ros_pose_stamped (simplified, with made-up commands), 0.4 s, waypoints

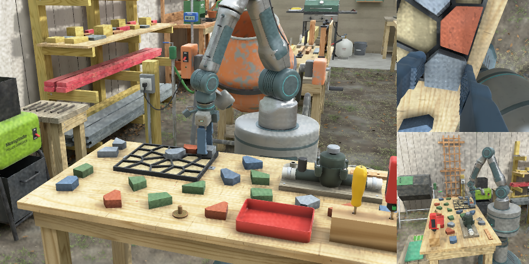R 218 -267 43, -14 3 -99, -96 22 15, 57. Base. Camera 1760 -147 625, -94 -9 -33, -10 100 -1
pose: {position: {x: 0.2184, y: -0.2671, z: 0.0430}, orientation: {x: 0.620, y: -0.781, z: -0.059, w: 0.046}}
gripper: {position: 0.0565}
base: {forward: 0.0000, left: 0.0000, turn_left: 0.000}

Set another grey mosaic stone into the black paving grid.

pose: {position: {x: 0.2182, y: -0.2673, z: 0.0383}, orientation: {x: 0.620, y: -0.781, z: -0.058, w: 0.045}}
gripper: {position: 0.0458}
base: {forward: 0.0000, left: -0.0002, turn_left: 0.000}
